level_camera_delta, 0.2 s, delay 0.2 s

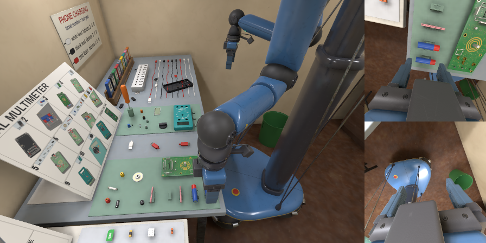R 254 411 974, 0 100 0, 36 0 93, 94. L 57 467 259, 0 100 0, -4 0 100, 61. Base. Camera 509, -3 65 76, 100 4 0

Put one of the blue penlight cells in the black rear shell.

R500500501500500500500 L501502500500500500500 B500500500
